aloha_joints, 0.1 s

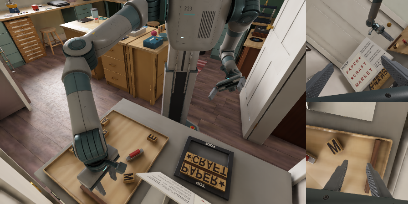R joints 75 38 -94 60 -93 73 -36, 723 -377 906, -1 1 -100, 86 -51 -1, 49. L joints -42 14 -4 137 111 -21 36, 360 127 1059, 83 -54 15, -32 -67 -67, 128. Torso joints 848. Base. Camera 968 -223 1530, -75 1 -66, 0 100 2
[-0.737, 0.236, -0.067, 2.395, 1.944, -0.371, 0.621, 1.00, 1.313, 0.661, -1.647, 1.053, -1.623, 1.271, -0.632, 0.38, 0.848, 0.000, 0.000, 0.000]

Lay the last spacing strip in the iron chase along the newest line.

[-0.738, 0.236, -0.066, 2.395, 1.945, -0.373, 0.620, 1.00, 1.298, 0.538, -1.620, 0.722, -1.583, 1.267, -0.839, 0.38, 0.848, 0.000, 0.000, 0.000]
